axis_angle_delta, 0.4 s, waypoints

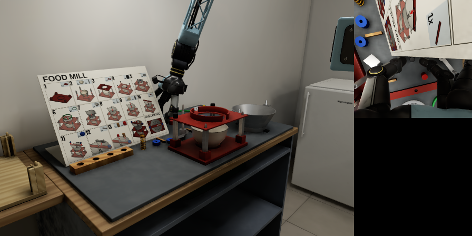R 756 -188 73, 20 23 -95, 85 -53 5, 32, tips 0 -29 176, 30 124 157, 0 26 178, -30 124 157. Base. Camera 175 722 393, 47 -83 -29, -87 -50 0

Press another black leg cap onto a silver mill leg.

position: 0.0 0.0 -1.0; rotation: -0.05 -0.10 0.99 0.6; gripper: 3.1; thumb: 0.0 0.0 0.0; index: 0.0 -0.1 0.0; middle: 0.0 0.0 0.0
base: 0.0 0.0 0.0
